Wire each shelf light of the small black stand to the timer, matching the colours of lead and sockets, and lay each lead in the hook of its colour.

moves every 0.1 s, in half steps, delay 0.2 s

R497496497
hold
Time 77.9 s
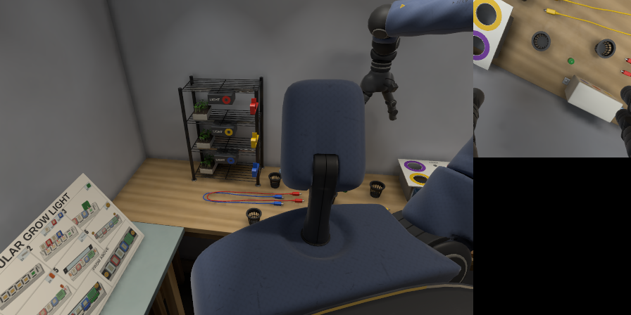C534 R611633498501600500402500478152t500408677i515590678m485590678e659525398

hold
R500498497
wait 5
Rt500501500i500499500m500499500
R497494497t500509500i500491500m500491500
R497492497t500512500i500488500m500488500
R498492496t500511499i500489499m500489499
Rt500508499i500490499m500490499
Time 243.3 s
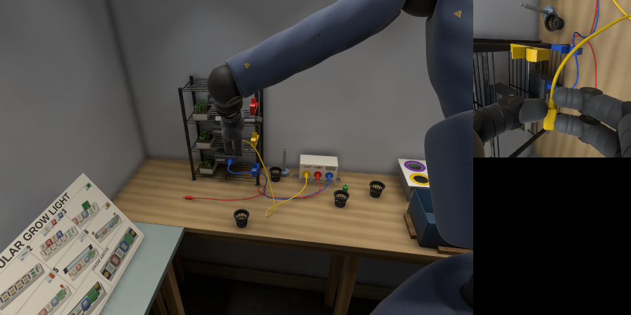C534 R493635475505582558488558419005t500484658i515510659m485513660e586518408

R512514546500492500500t500512494i500491496m500490495e528538556
R505530521t500511494i500492496e512538549
R499540504t500512494
R497538497t500511494
R494534495500504500500
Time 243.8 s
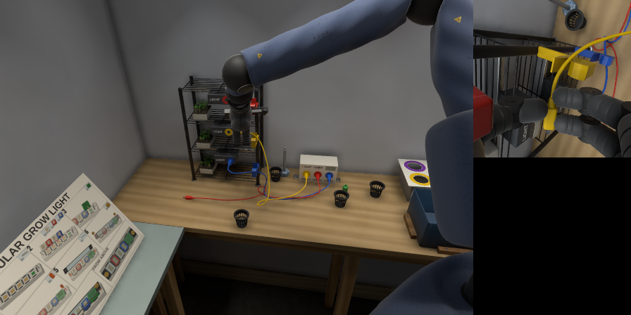C534 R497638490500582557497557418005t500484659i515510660m485513660e594525419

R490528493496514502500
R478516491489528503500
R470504488482542505500e431526501
R467498489480550506500t500512493e423522492
R470494488483554509500e430526496
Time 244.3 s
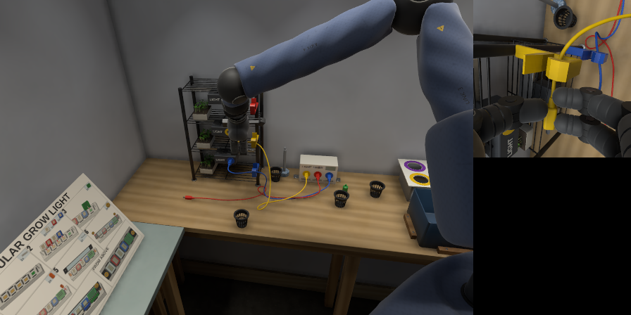C534 R494647489506585552484552416005t500484659i515510659m485513660e584531422

R476494491485556511500e441536508
R479494494485556511500t500511494e441532500
R479496497488554510500e437518483
R477494495491554510500e440518485
R480494498493556510500t500512493e447520489
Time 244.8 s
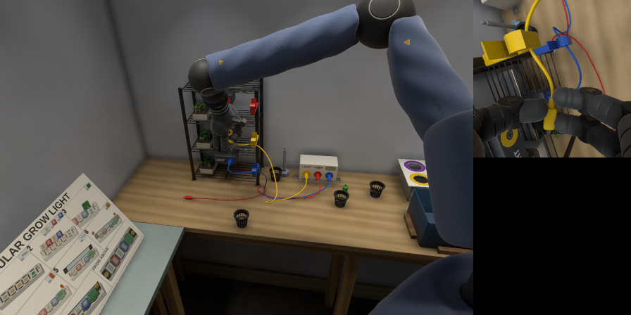C534 R488646487518592533445538426005t500484659i515510659m485513660e572536421

R483496501493558510500t500511494e453524495
R485498505496556510500t500512493e459528500
R486496506499556510500t500513492i500490495m500489494e463524499
R487496505500556508500t500514491i500489494m500487493e468528503
R487496505500556508500t500515491e472524501
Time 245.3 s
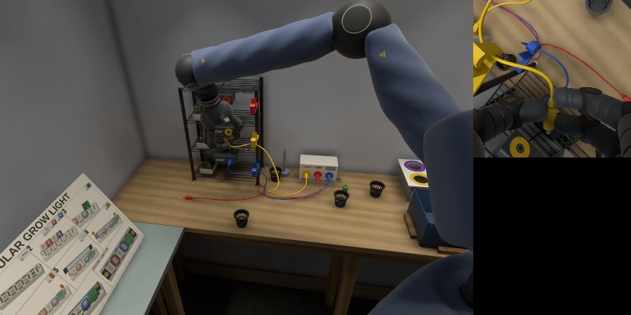C534 R483646487522596517412527461005t500484659i515510659m485513660e560539418

R487498505499558510500i500489494e478524507
R487496505499554510500e482522508
R493498502500532506500e489516506
R499498499500512503500
Rt500514492i500490495m500488494
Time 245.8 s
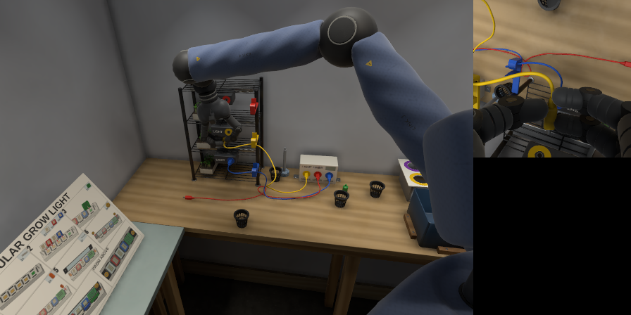C534 R480646489519598505402519509004t500484659i515509659m485513660e555544419

Rt500511494i500492496m500490495
R498498496
hold
hold
R503498514501502499500t500513492i500490495m500489494
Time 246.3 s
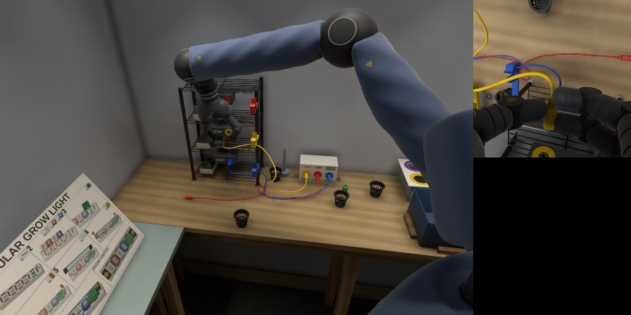C534 R480646489518598504403517515005t500484659i515509659m485513660e556544419

R507500531t500516491i500488494m500486493
R507500537t500516490i500488493
R508500532
R508498524
R505496518
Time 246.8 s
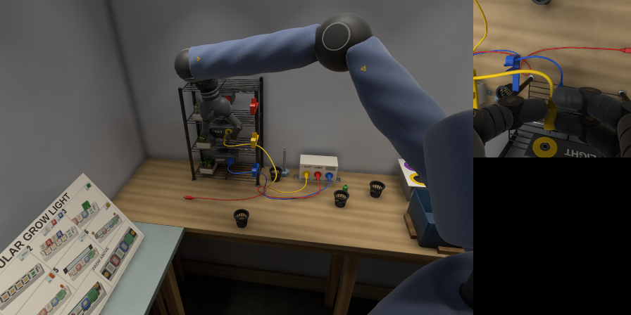C534 R481646495519598504403518515004t500484659i515509659m485513660e553547420

R503496514
R502498513
R502496515t500517489i500487493m500485492
R504496517t500520487i500485491m500483490
R502498513t500522485i500483490m500482489
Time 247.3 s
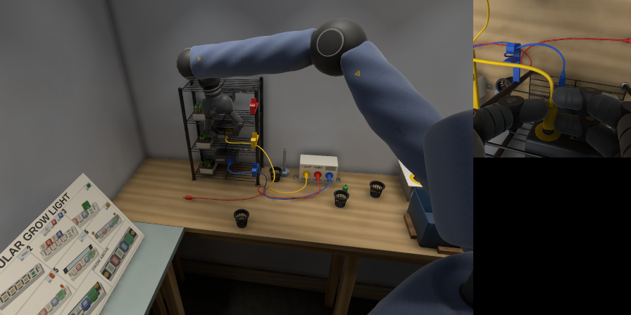C534 R483646500519598504403518515004t500484659i515509659m485513660e551549420

Rm500481489
Ri500483490
Rt500523485
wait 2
R502498504
R500498500
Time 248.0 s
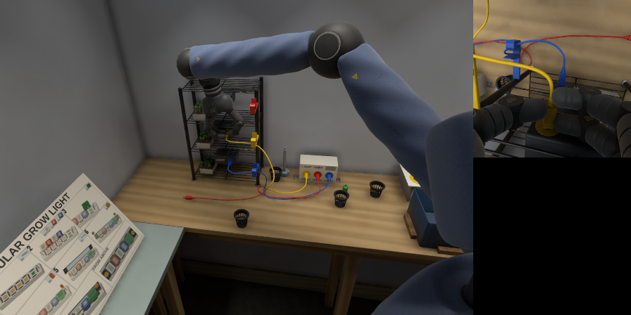C534 R483646501519598504403518516004t500484659i515509659m485512661e550550420

Rt500516489i500490494m500488492
Rt500503496i500503498m500500497
Rt500494500i500512501m500508499
Rt500493500i500513501m500510499
Rt500493501i500512502m500510501
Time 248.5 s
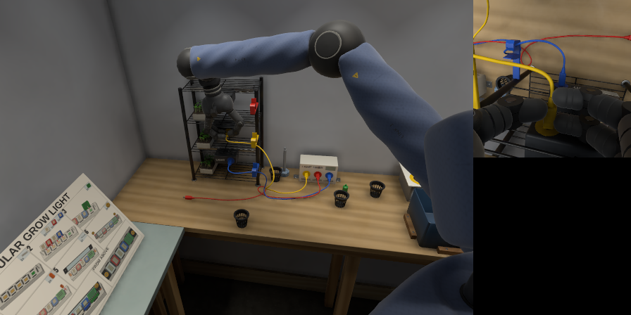C534 R483646501519598505403518516006t500483659i515510658m485513660e551550420

Rt500496500i500505501m500508501
Rt500499500i500501500
hold
Rt500501500
Rm500500501
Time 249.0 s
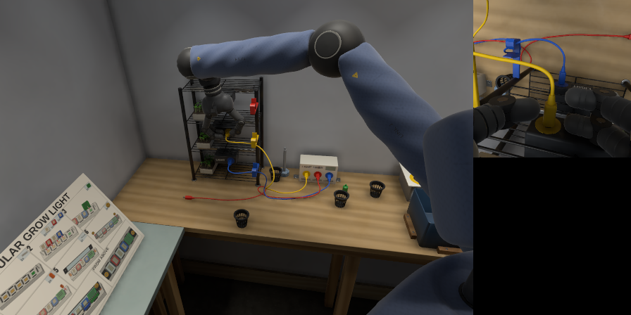C534 R483646502519598505403518515025t500476659i515522660m485525660e551549420

Rm500499501
hold
Rm500498500
Rm500498500
Rm500498499
R501500496m500498499
Rm500498499
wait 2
R492474482
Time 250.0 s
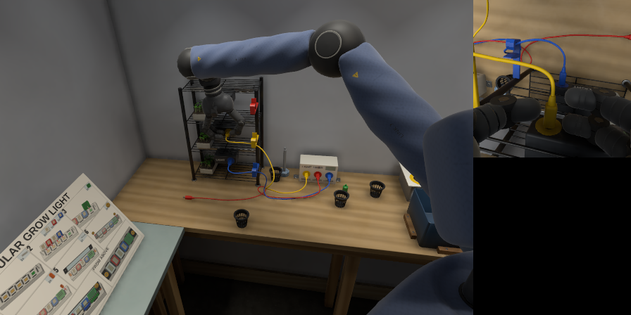C534 R483646501519598505403518515022t500477659i515522660m485522660e551549420

R484454464
R479454431
R478470406e510456466
R475486398500496500500e514452464
R469496401499490501500e512464473
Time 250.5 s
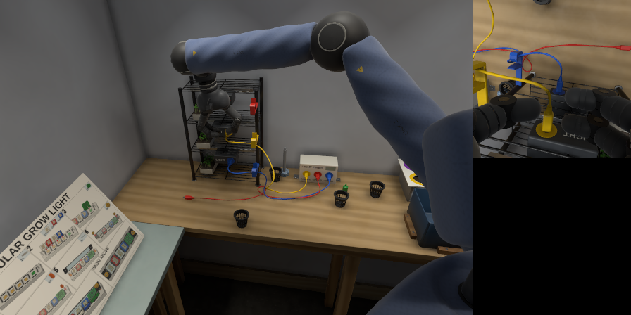C534 R480639492519598505403518515022t500477659i515522660m485521660e551545417

R459514421499476504500e508486491
R448530444499460504500e503508508
R438550470499444507500e498520520
R431562486499432510500e499536537
R434570501499426510500e504554555
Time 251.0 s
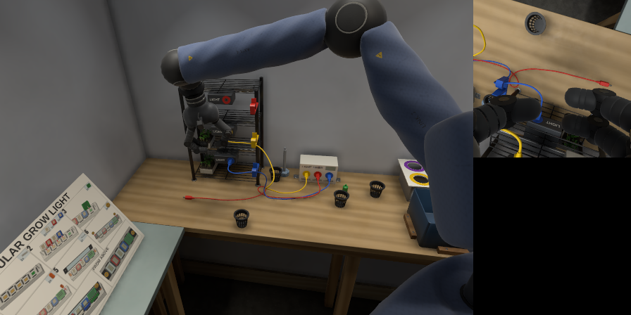C534 R469643472515598509401516494022t500477659i515522660m485521660e555536411

R437576510498422511500
R443582521498422511500e504562558
R452586526498424511500e505568559
R460590537498426511500e505574559
R468594547496426510500e504584561
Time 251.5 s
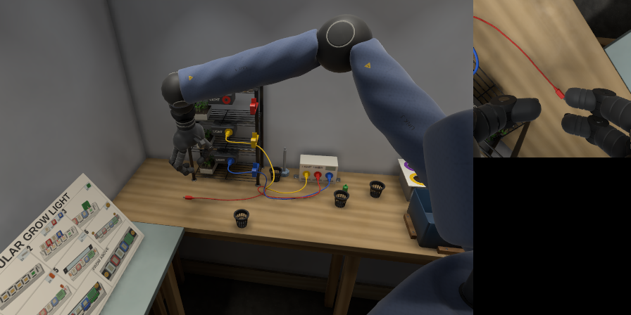C534 R453663475500599512426508434022t500477659i515522660m485521660e554547421

R474596549496428510500e498590558
R476596549496434510500e495598555
R484594535497454506500e493590543
R494586519499476504500e493580537
R497554506500490503500e497554524
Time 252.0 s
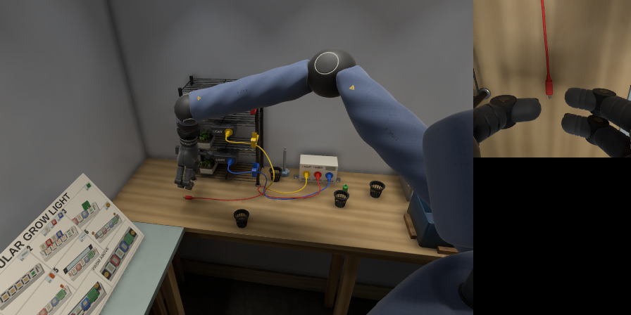C534 R444688486488599503478500402022t500477659i515522660m485521660e554567435

hold
hold
hold
hold
hold
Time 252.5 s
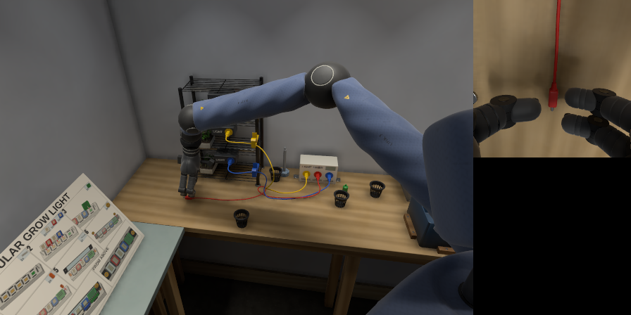C534 R444697487487599502485500401022t500477659i515522660m485521660e554577439

hold
R500498500
hold
R499498499
hold
hold
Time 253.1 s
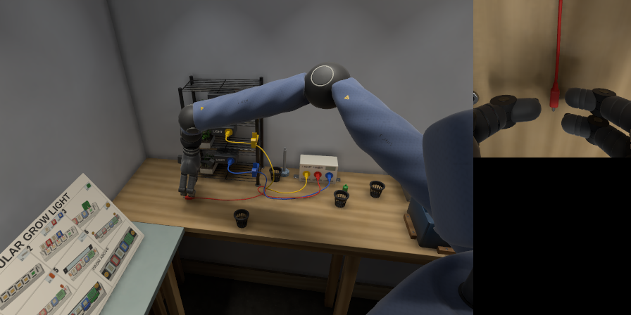C534 R444697488486599502485500401022t500477659i515522660m485521660e554577439

R497518494
R494538492501502499500
R493546493
R494536495e489540509
R497528494e496542513
R498524496e495540512
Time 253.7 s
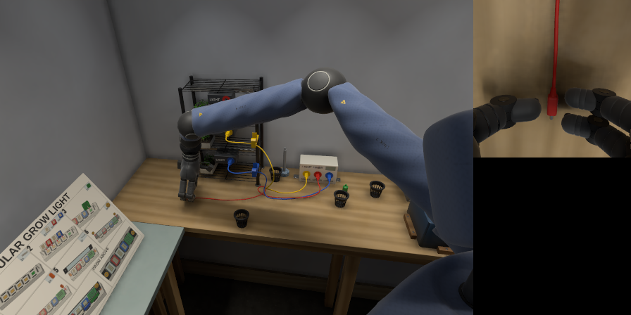C534 R443705487487599502484500401022t500477659i515522660m485521660e552583441

R500512497
hold
R500504500i500500502
hold
Rt500504500i500498502m500496500
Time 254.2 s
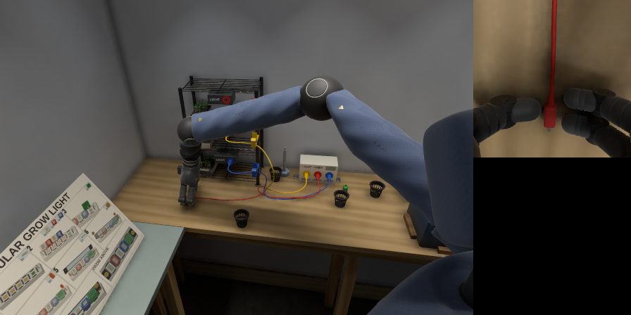C534 R443708487487599502484500401022t500477659i515521658m485521660e552587442

Rt500505500i500497502m500495500
Ri500497502
Rt500503500i500497502m500495500
Rt500503500i500497502m500495500
Rt500503500i500497502m500495500
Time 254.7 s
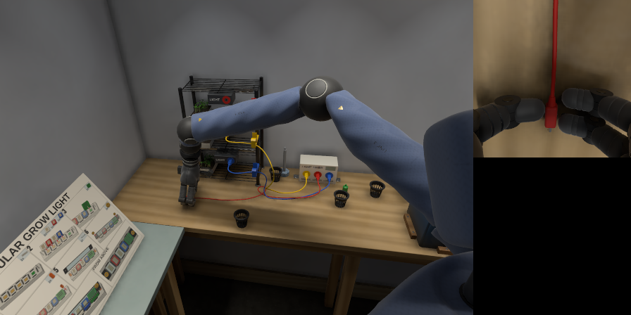C534 R443708487488599502484500401013t500482658i515518658m485517660e551587442

Rt500498500i500497502m500501500
Ri500497502
Ri500497502
Ri500497502
Ri500497502
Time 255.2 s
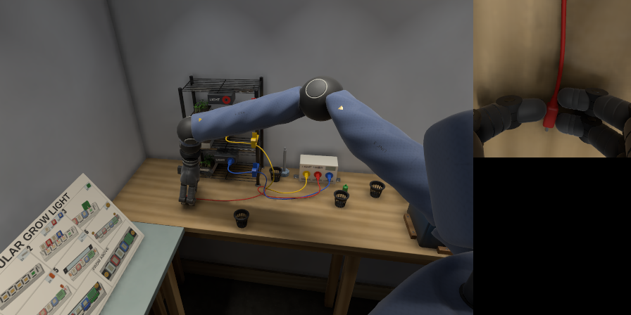C534 R443708487487599502484500401010t500482658i515514658m485515660e551587442

Ri500497502
Ri500497501
Ri500497501
Rt500501500i500502501
Rt500507498i500498500m500495498
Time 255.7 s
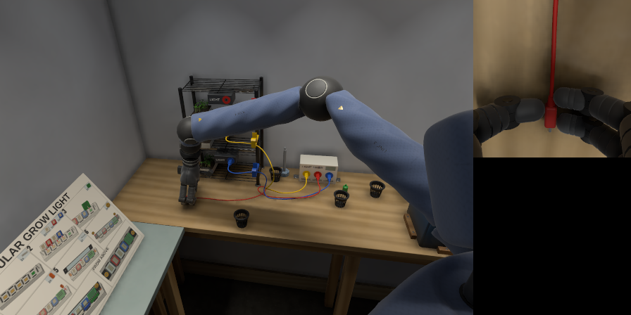C534 R443708487488599502484500401010t500481658i515510659m485516660e551587442

Rt500512494i500494497m500491495
Rt500515492i500490496m500488494
R500498497m500488494
R501478490
R499456480i500489495
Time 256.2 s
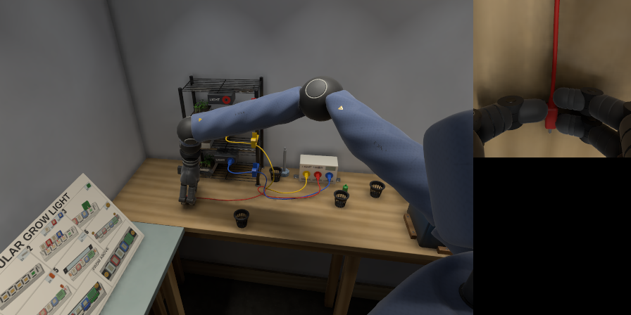C534 R443709487488599502484500401005t500484657i515510658m485514659e551587442

R498444460t500512493i500490495m500489495
R499452448t500510495i500492497m500491496
R498470460
R499490483
hold
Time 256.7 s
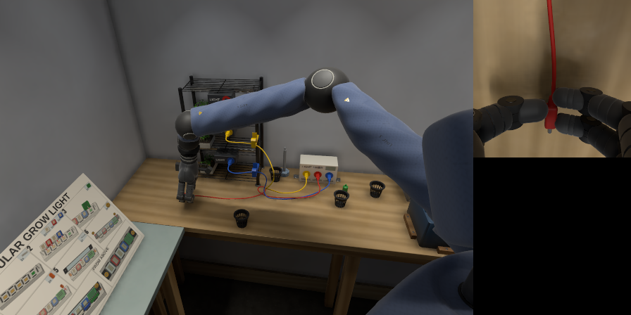C534 R442699479487599503484501401005t500484658i515510659m485514660e555579441

hold
hold
hold
R500496494
R500496494
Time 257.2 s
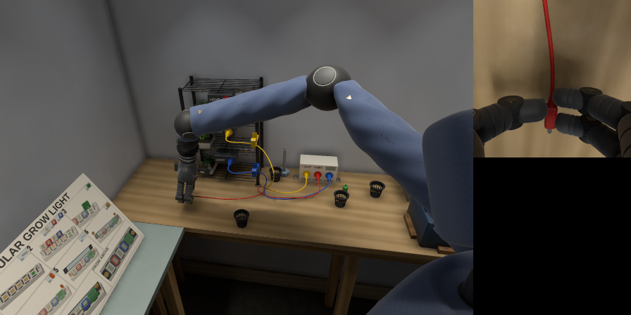C534 R442699478487599502484500401005t500484658i515510659m485514660e555579441

hold
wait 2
R499494499
R500486497e493494499
R500474497e493482499
R500462497e493470499
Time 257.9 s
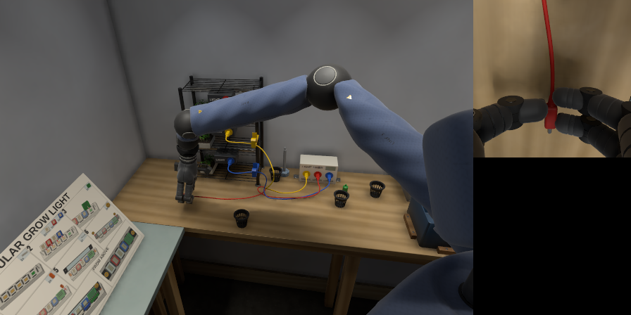C534 R442698478487599502484500401005t500484658i515510659m485514660e555578441

R500454497e493466499
R500444497e494460497
R499446499e496462499
R500454497e493466499
R500458497e493468499
